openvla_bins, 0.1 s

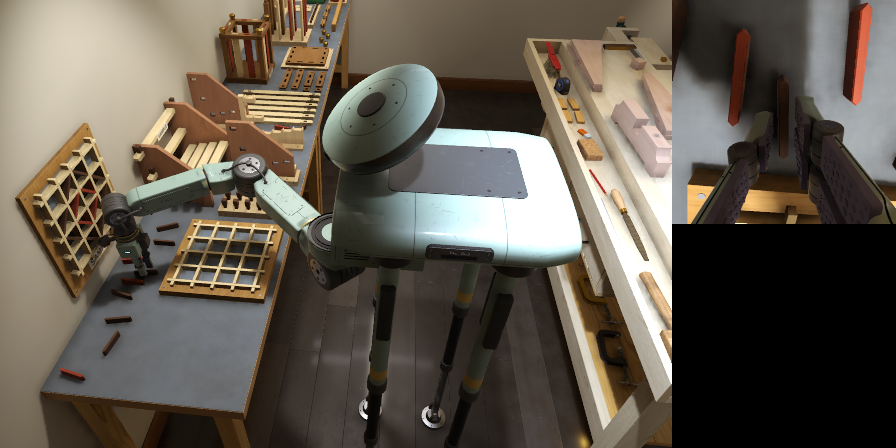R -574 129 1487, 1 67 74, -8 -74 67, 17. Base. Camera 1133, -1 -74 -68

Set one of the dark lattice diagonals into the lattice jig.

128 129 129 128 128 128 35 128 128 128
